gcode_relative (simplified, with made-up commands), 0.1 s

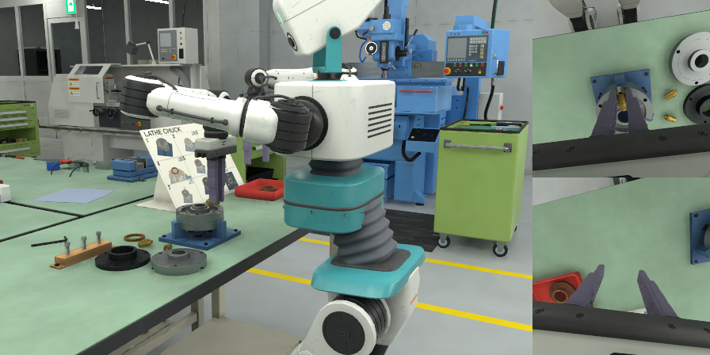R 424 -260 979, 0 0 -100, 35 94 0, 64. L 364 51 922, 2 0 -100, -1 100 0, 17. Base. Camera -457 1191 1256, 49 -85 -20, -86 -50 0

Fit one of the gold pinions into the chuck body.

T1 G91 G1 X-0.4 Y0.0 Z0.4 A0.0 B0.0 C0.0 S64.9
T2 G91 G1 X-0.7 Y-0.2 Z-1.3 A0.1 B-0.1 C0.0 S0.0
